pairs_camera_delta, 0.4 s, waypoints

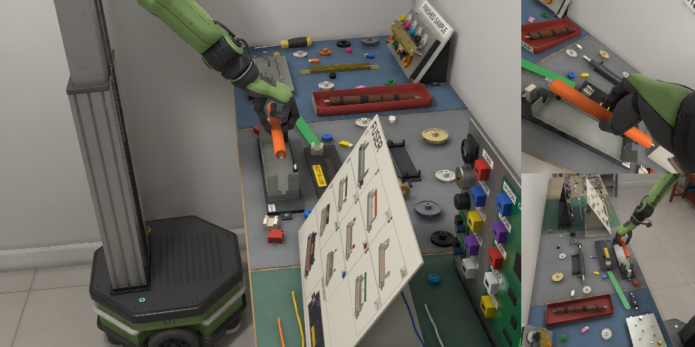R 35 -106 1514, 6 84 53, 100 -9 3, 19, tips 15 29 124, 24 63 126, 6 63 125, -10 43 55. Base. Camera 843, -6 -84 -53

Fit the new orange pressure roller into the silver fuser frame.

position x=+1 y=+33 z=+21 rotation rx=+0.0 ry=+0.3 rz=-0.3 grip=-15 thumb thumb_x=+1 thumb_y=+13 thumb_z=-3 index index_x=-2 index_y=-6 index_z=-2 middle middle_x=-1 middle_y=-7 middle_z=-3 ring ring_x=+0 ring_y=-1 ring_z=+0 | base forward=+0 left=+0 turn_left=+0.0
